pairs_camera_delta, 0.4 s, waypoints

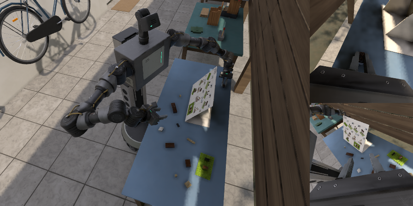R 38 55 949, 66 -4 75, 60 63 -50, 49. L 636 -161 1592, -21 98 -3, -97 -20 16, 15. Base. Camera 1170, 0 -62 -79

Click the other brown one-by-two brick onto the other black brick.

R: position x=+1 y=+0 z=+0 rotation rx=+0.1 ry=-0.1 rz=+0.0 | L: position x=+0 y=-31 z=-39 rotation rx=+0.1 ry=-0.1 rz=-0.2 grip=-7 | base forward=+0 left=+0 turn_left=+0.0
